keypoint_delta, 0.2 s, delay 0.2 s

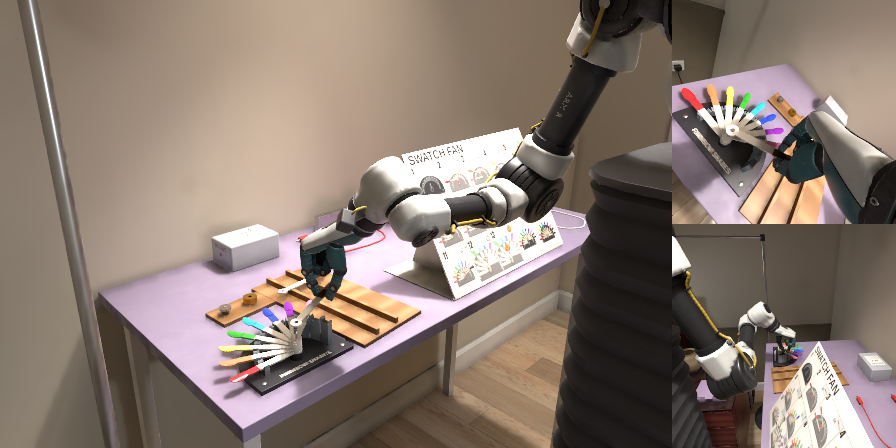R -27 419 826, -3 100 2, -87 -4 49, 3, tips 15 33 124, 16 58 125, 6 44 71, -10 41 63, -20 38 57. Base. Camera 508, 0 34 94, 100 1 0

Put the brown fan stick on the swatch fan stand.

R499505501495499502503499498t500502499i500499500m500500500r500500500l500500500 B500500500
